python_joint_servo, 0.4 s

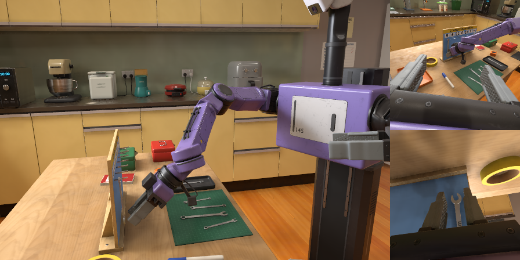R joints 100 3 51 53 56 65 -109, 751 -113 822, 65 -29 -70, 40 92 0, 31. L joints 152 88 35 104 3 -58 115, 526 291 1068, 44 -89 -14, -90 -43 -9, 94. Torso joints 636. Base. Camera 1012 544 1216, -56 -80 -23, -82 58 -2
right.servo_j([1.750, 0.046, 0.883, 0.930, 0.970, 1.141, -1.899])
right.gripper.move(0.031)
left.servo_j([2.644, 1.536, 0.608, 1.819, 0.056, -1.014, 1.999])
left.gripper.move(0.094)
torso.move(0.636)
base.move(0.000, 0.000, 0.000)

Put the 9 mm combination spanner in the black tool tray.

right.servo_j([1.692, 0.022, 0.890, 0.823, 0.984, 1.099, -1.937])
left.servo_j([2.644, 1.536, 0.608, 1.819, 0.058, -1.016, 1.998])
